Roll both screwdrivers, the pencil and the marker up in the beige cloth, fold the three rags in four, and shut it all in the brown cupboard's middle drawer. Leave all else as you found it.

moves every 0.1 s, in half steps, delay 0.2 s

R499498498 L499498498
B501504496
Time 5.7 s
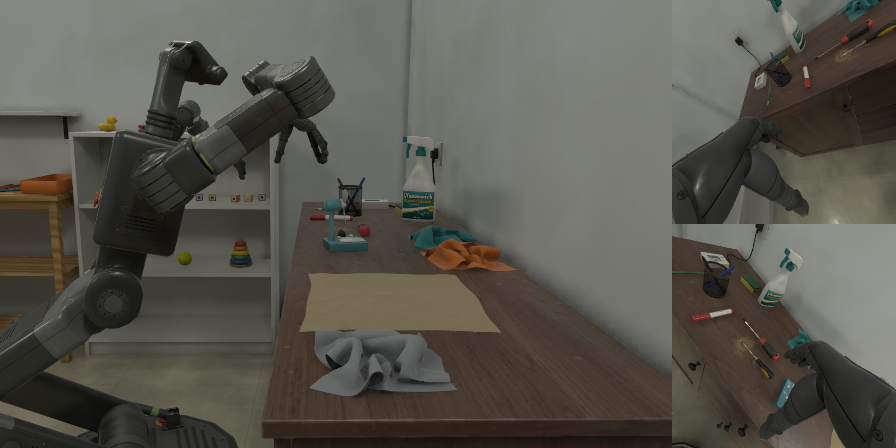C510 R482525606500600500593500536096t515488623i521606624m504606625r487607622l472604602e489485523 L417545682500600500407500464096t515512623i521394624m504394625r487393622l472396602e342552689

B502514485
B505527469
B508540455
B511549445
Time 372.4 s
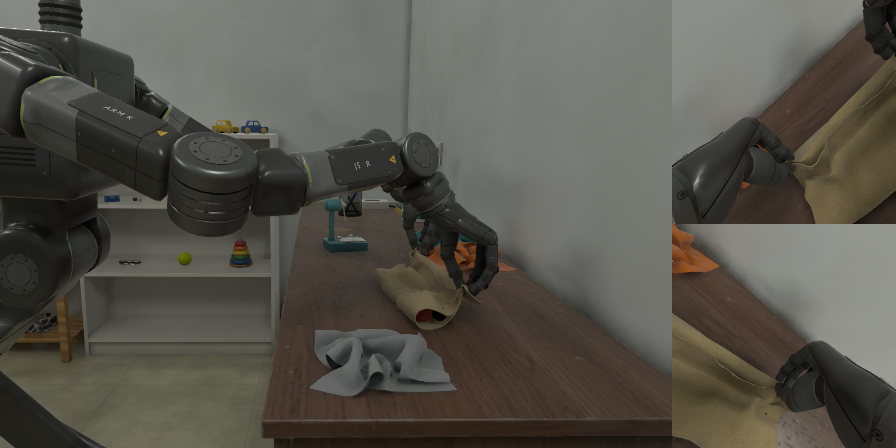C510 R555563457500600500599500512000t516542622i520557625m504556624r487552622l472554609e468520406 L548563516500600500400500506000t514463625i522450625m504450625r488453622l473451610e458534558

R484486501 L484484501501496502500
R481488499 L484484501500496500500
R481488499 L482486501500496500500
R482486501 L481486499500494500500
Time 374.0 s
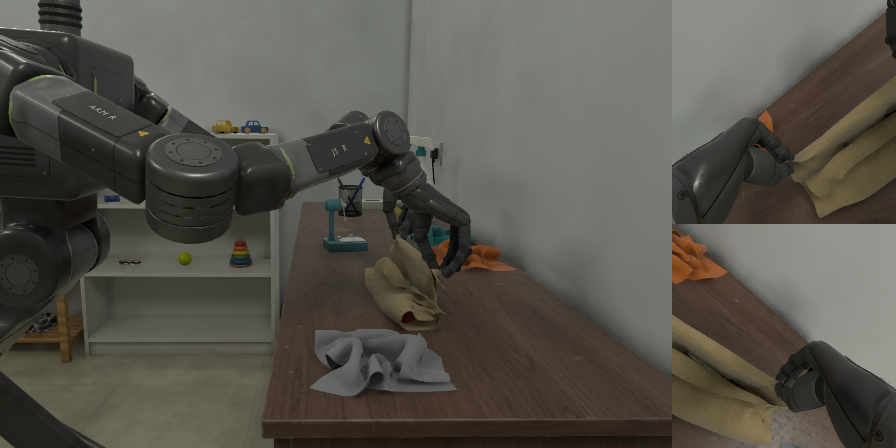C510 R545557456500600500599500512000t516542622i520557625m504556624r487552622l472554609e464520399 L538555515500600500400500497000t514463625i522450625m504450625r488453622l473451610e456536561

hold
hold
R496496501499500498500 L496498499
R494498502501500496500 L494498500501498498500
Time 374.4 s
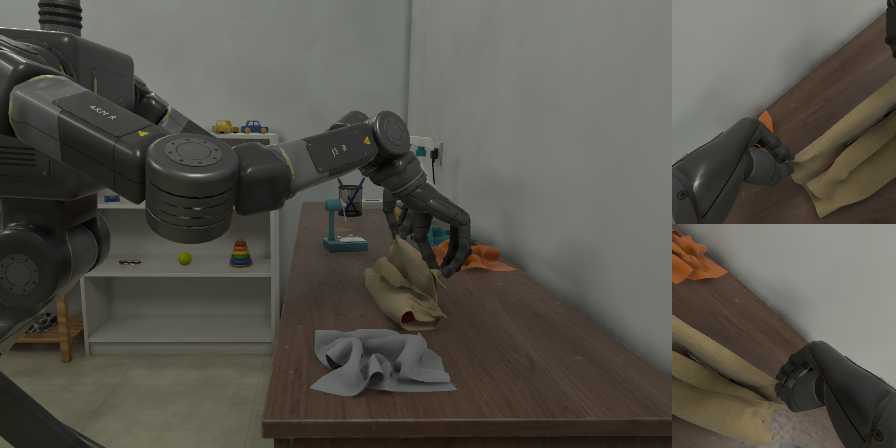C510 R545557456500600500599500512000t516542622i520557625m504556624r487552622l472554609e464520399 L538555515500600500400500497000t514463625i522450625m504450625r488453622l473451610e456536561

R490500501500500494500 L487500499500498494500
R485500500502500491500e491504482 L484500501501498489500
R483500499501500489500 L479502500501498487500
R480502497501500487500 L479502500501496487500
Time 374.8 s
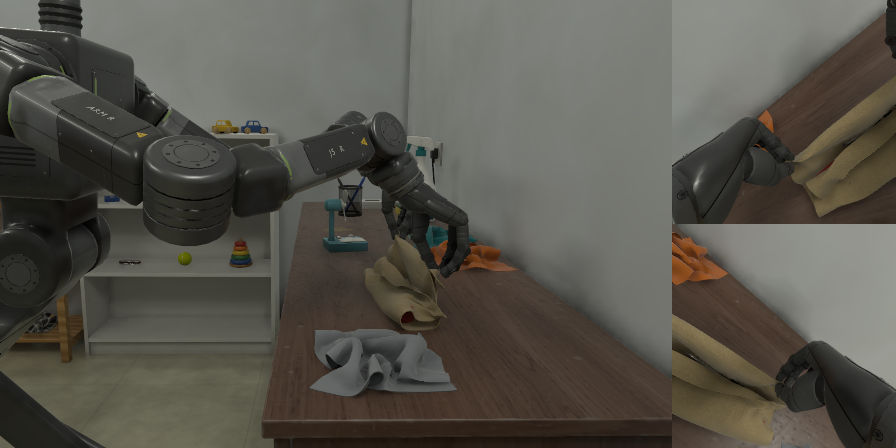C510 R545557457503600500599497512000t516542622i520557625m504556624r487552622l472554609e463521397 L537556515502600500400502497000t514463625i522450625m504450625r488453622l473451610e455538562

R479502500500500485500 L479504500501496487500
R479502500502500485500 L479504498501496487500
R481504499502500487500 L477506498501496487500
R481504499502500487500 L479506500501498487500e480514516
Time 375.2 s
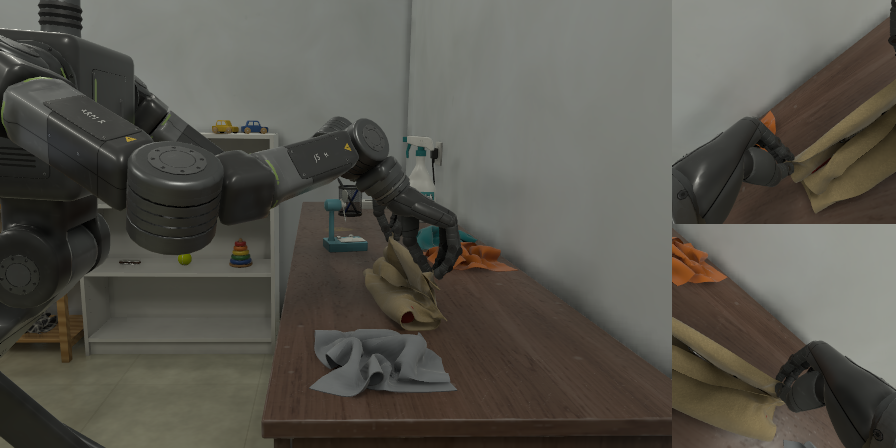C510 R541558456513599501598487512000t516542622i520557625m504556624r487552622l472554609e460523392 L533557515512599501401512494000t514463625i522450625m504450625r488453622l473451610e451543564

R481504499501500487500 L479508500502498487500
R481504499501500487500 L479506500501498487500
R481506499501500489500 L479508500501498487500
R481504499501500489500 L481508499501500487500
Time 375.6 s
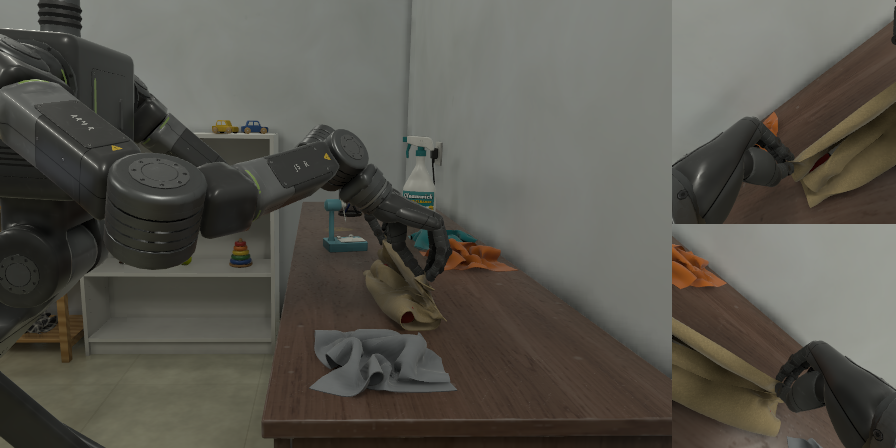C510 R538559456521598502597478511000t516542622i520557625m504556624r487552622l472554609e456526389 L530558514521598502402521492000t514463625i522450625m504450625r488453622l473451610e447546567

R483504499501500489500 L481512499501500489500
R484504501501500487500 L481510499501500489500
R484508501501500487500 L482510501501498487500
R484508501501500487500 L481510499501498487500
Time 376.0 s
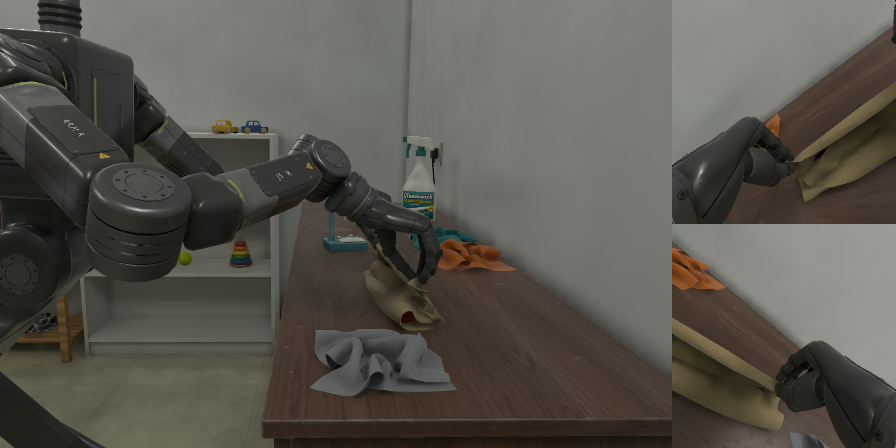C510 R535560456529596503595471511000t516542622i520557625m504556624r487552622l472554609e452528387 L527560514528596503404528492000t514463625i522450625m504450625r488453622l473451610e442549569

R483508499501500489500 L483512499501498489500
R485506500503500489500 L483514499501498489500
R485506500503500489500 L484514501501498489500
R485508500501500489500 L484514501501500489500
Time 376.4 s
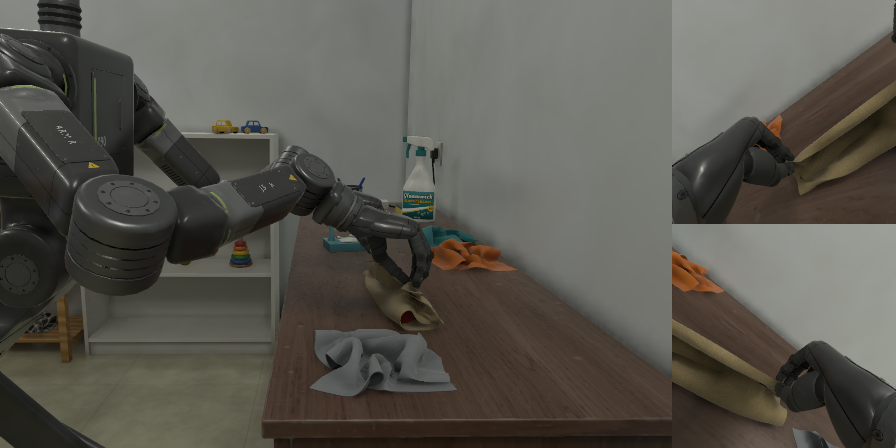C510 R533562456535594504593465511000t516542622i520557625m504556624r487552622l472554609e449531385 L524562514535594504407535492000t514463625i522450625m504450625r488453622l473451610e438552570

R485508500501500489500 L485514500501500489500
R485508500501500489500 L485514500501498489500
R487508499501500489500 L487512499501498489500
R487506499500500492500 L487510499502500491500
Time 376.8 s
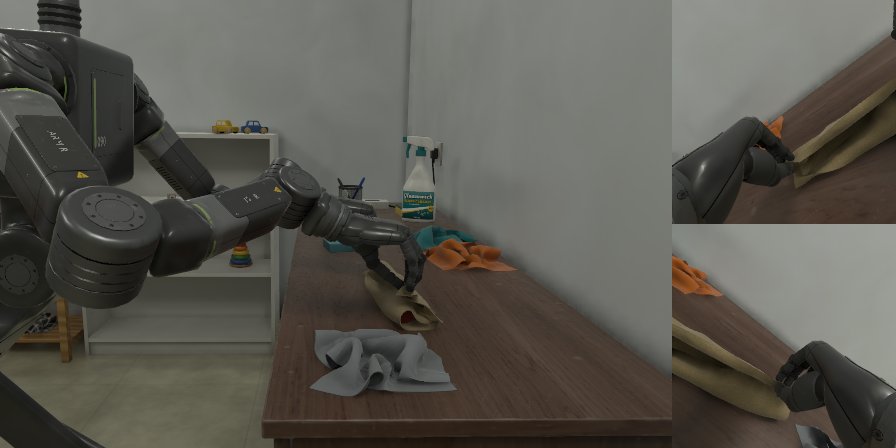C510 R531563456542591505590458511000t516542622i520557625m504556624r487552622l472554609e445534383 L522565514541591504409541491000t514463625i522450625m504450625r488453622l473451610e433555571

R492504500500500494500 L490508501500500494500
R494502500
L496502501499500498500
hold
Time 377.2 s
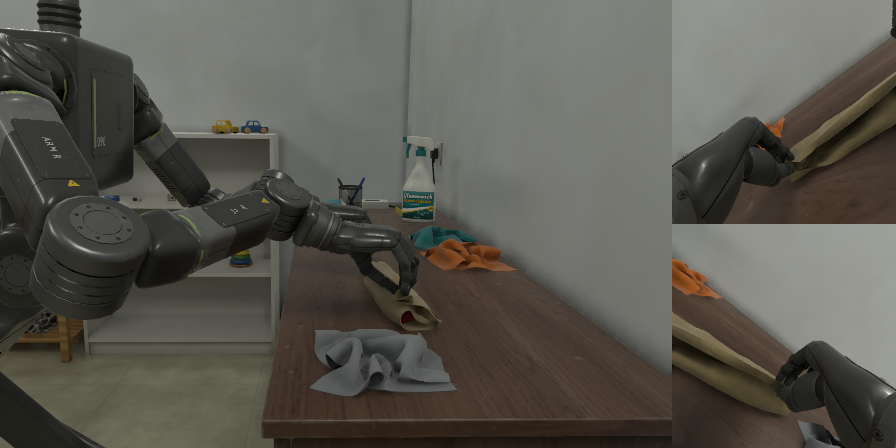C510 R529565455547588505588453510000t516542622i520557625m504556624r487552622l472554609e443536383 L520568514546589505412546491000t514463625i522450625m504450625r488453622l473451610e430556571

hold
hold
hold
L498498501
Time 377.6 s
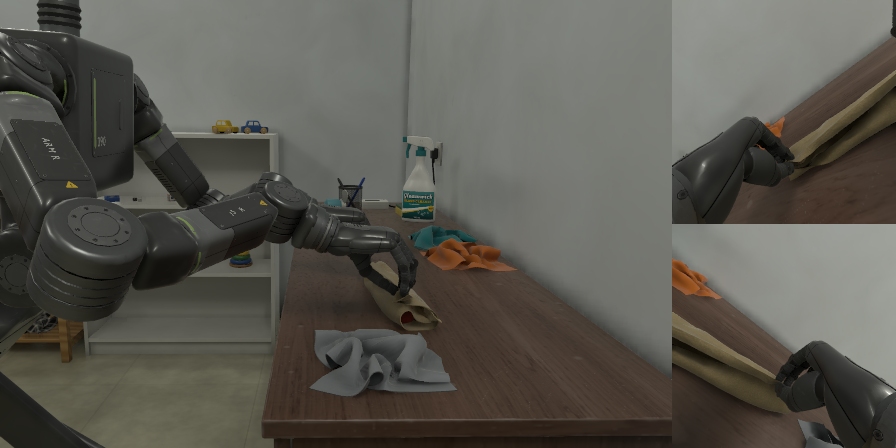C510 R529565455547588506588453510000t516542622i520557625m504556624r487552622l472554609e443536383 L520568514546588505412547491000t514463625i522450625m504450625r488453622l473451610e430556571

R496498501 L496498501
R494500500501500502500 L494500500501500502500
R490500501 L492504500499500502500
R487502499499500504500 L490506501499500504500
R487502499499500504500 L488506501499500504500
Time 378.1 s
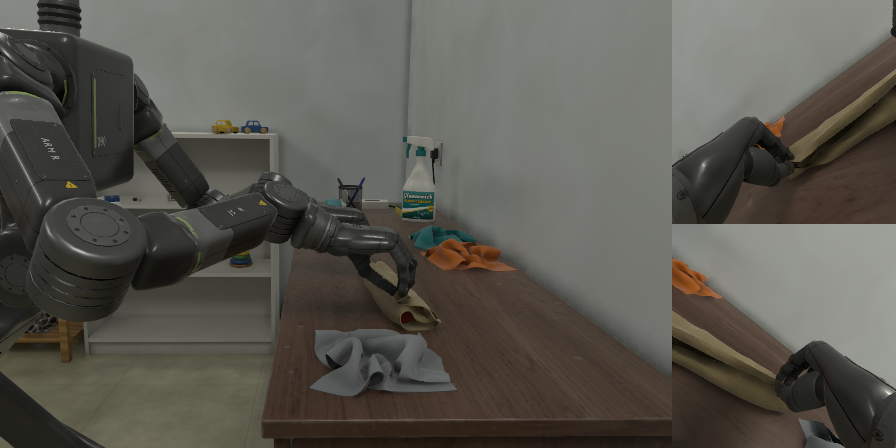C510 R528565455546589506588454510000t516542622i520557625m504556624r487552622l472554609e442536382 L519568513546589505412546491000t514463625i522450625m504450625r488453622l473451610e430557571

R487504499498500507500 L488506501499500504500
R487504499e503490495 L488508501499500504500
R487504499498500507500e503490495 L488508501500500506500
R487504499500500508500 L489508499498500509500
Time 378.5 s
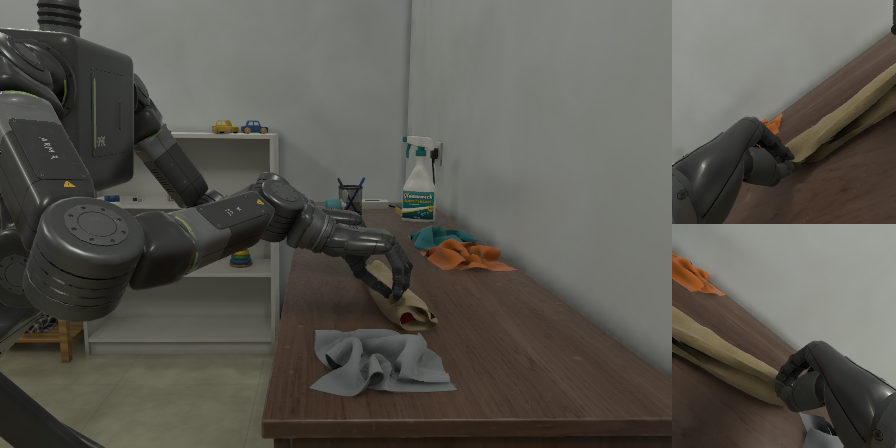C510 R526567455542590505590457511000t516542622i520556625m504556624r487552622l472554609e442535382 L517570513543590504410543491000t514463625i522450625m504450625r488453622l473451610e429557572

R489504499500500508500 L489508499498500509500
R489506499498500509500 L492506500498500509500
R489506499498500507500 L492506500500500508500
R490504501500500506500 L494504500500500506500
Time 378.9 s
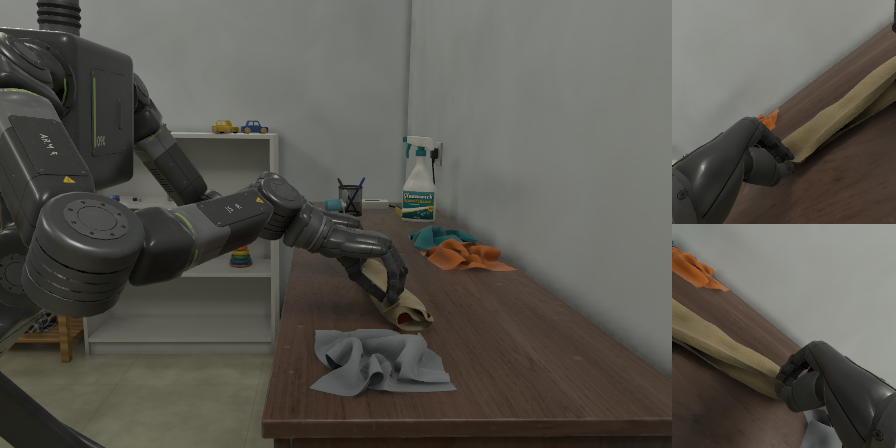C510 R524568455537593504592463511000t516542622i520556625m504556624r487552622l472554609e442534381 L515572513537593504408537490000t514463625i522450625m504450625r488453622l473451610e429557571

R492504500499500504500 L494504500499500504500e505498503
hold
L496500501501500502500
R498500501501500502500
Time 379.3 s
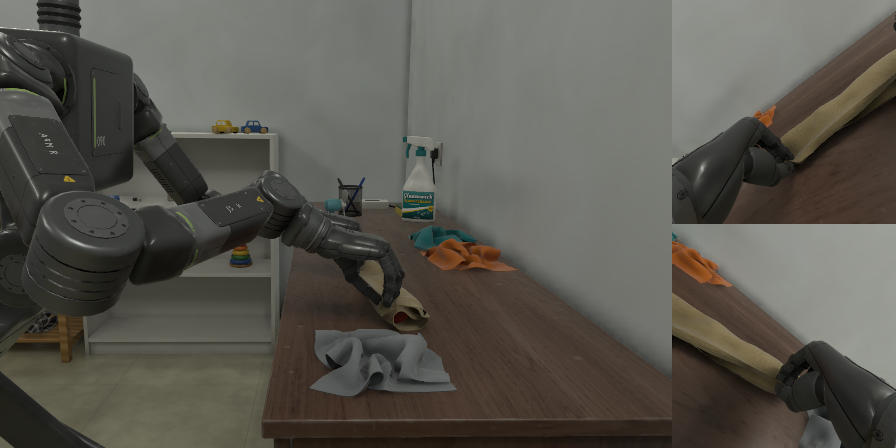C510 R522569455535594504593465511000t516542622i520556625m504556624r487552622l472554609e443534381 L514573513535594503407535490000t514463625i522450625m504450625r488453622l473451610e429557571

hold
hold
hold
hold
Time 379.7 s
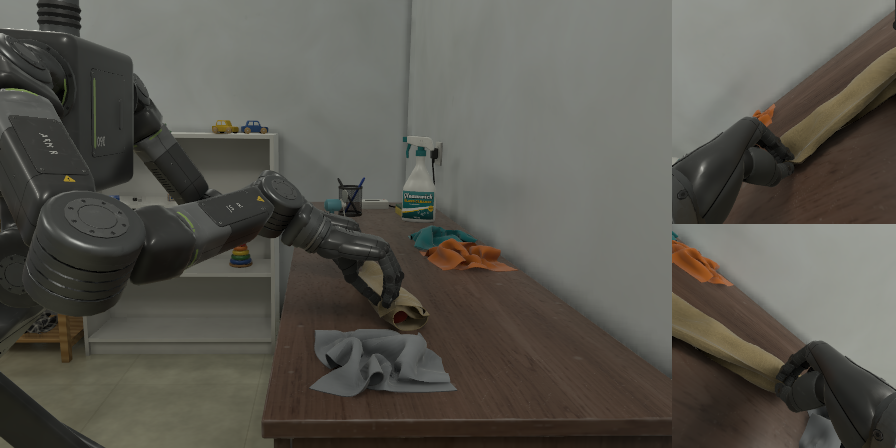C510 R522569455534594504593466511000t516542622i520556625m504556624r487552622l472554609e443534381 L514573513534594504407534490000t514463625i522450625m504450625r488453622l473451610e430557571

L501498502
hold
L501498502
hold
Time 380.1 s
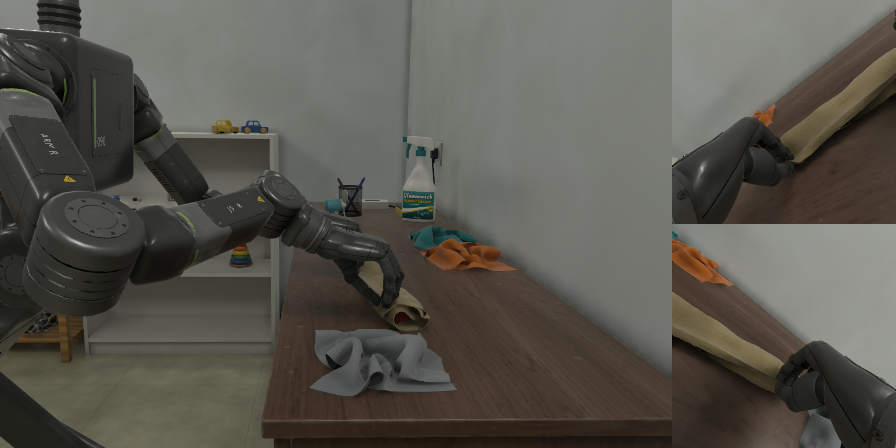C510 R522569454534594504593466511000t516542622i520557625m504555624r487552622l472554609e443534381 L514573513534594504407534490000t514463625i522450625m504450625r488453622l473451610e430557571

R498498501
hold
hold
hold
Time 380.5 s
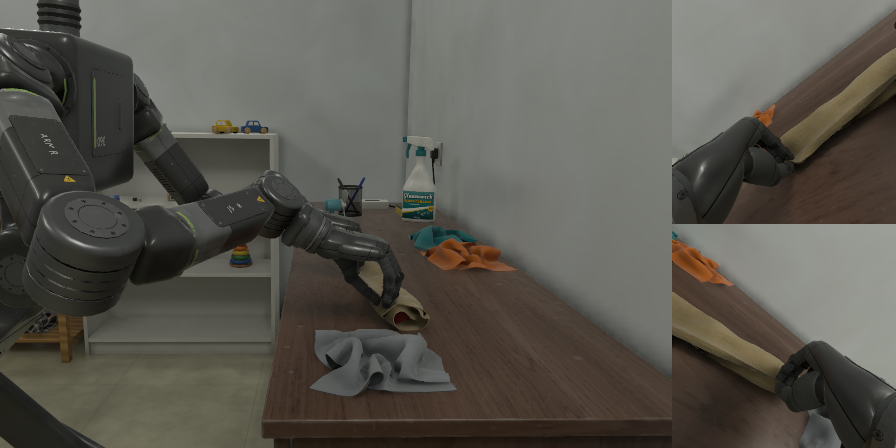C510 R522569455534594504593466511000t516542622i520557625m504555624r487552622l472554609e443534381 L514573513534594504407534490000t514463625i522450625m504450625r488453622l473451610e430557571

Rt501512495i500492497m500497499r500501500l500501500 Lt503479492i498511495m500505497r500498500l499499500
R496500501499500502500t500503499i500498499m500501500r500505500l500505501 L496500501499500502500t502489496i499502499m500498499r499493500l499495500
R492500500t499493501i501504500m500505501r500508500l500507500 L492500502t502501499i500491501m500491500r500488500l499489500
R490502501499498504500t499489502i500505501m500507501r500508500l500507500 L492498502499500504500t502505500i500488501m500490500l500488500
